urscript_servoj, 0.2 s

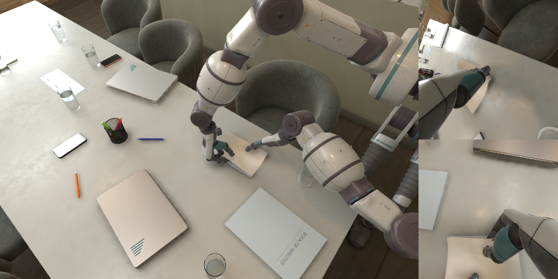R joints -16 143 -30 98 16 38 149, 494 -573 28, -55 48 -68, 68 -21 -70, 0, tips 21 46 153, 24 70 154, 9 54 89. L joints 98 -15 -91 98 48 -84 0, 421 -407 34, 41 27 -87, 17 92 36, 36, tips 72 -128 91, 37 -178 118, 5 -190 125. Torso joints 363. Camera 1015 -172 978, -44 -43 -78, -65 75 -5
servoj([-0.2724, 2.4946, -0.5151, 1.7071, 0.2728, 0.6622, 2.6021]) # right
rq_move(255) # right
set_thumb([0.021, 0.046, 0.153]) # right
set_index([0.024, 0.070, 0.154]) # right
set_middle([0.009, 0.054, 0.089]) # right
servoj([1.7139, -0.2596, -1.5919, 1.7034, 0.8454, -1.4656, 0.0038]) # left
rq_move(179) # left
set_thumb([0.072, -0.128, 0.091]) # left
set_index([0.037, -0.178, 0.118]) # left
set_middle([0.005, -0.190, 0.125]) # left
set_torso([0.363])

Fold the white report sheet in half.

servoj([-0.2862, 2.5140, -0.5010, 1.6704, 0.2790, 0.6967, 2.6232]) # right
rq_move(225) # right
set_thumb([0.021, 0.034, 0.153]) # right
set_index([0.023, 0.082, 0.154]) # right
set_middle([0.009, 0.053, 0.092]) # right
servoj([1.7182, -0.2695, -1.5975, 1.6902, 0.8525, -1.4803, 0.0004]) # left
rq_move(181) # left
set_index([0.038, -0.177, 0.120]) # left
set_middle([0.007, -0.190, 0.126]) # left
